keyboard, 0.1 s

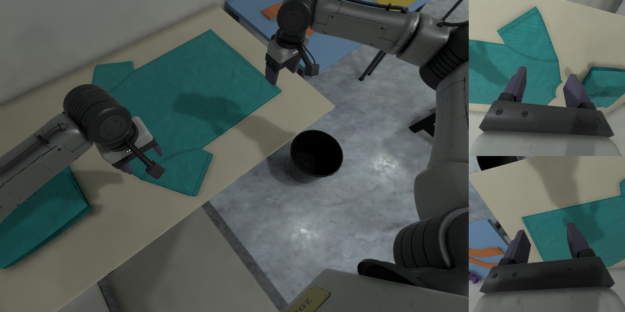R 134 462 466, 0 100 0, -80 0 -60, 66. L -219 460 199, 0 100 0, -80 0 -61, 66. Base. Head -37 66. Camera 704, 0 92 40, 100 0 0

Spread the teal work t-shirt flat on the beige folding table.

R> d4 f14 w14 x5 L> d10 f15 s1 x6
